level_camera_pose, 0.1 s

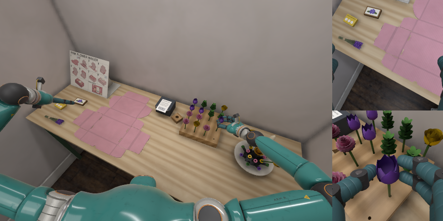R 313 720 526, -31 50 81, 93 0 36, 25, tips 0 -22 145, 12 20 147, -12 21 146. L -539 512 502, -18 77 62, 97 23 -1, 126, tips 0 75 145, 12 -74 147, -12 -74 147. Base. Camera 898, -1 76 64, 100 2 0
R578680382469550581593500536025t500500500i500500500m500500500 L365628375482577562597523499126t500500500i500500500m500500500 B500500500

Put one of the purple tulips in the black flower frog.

R580675382471554579594501534010t500503499i500497499m500497499
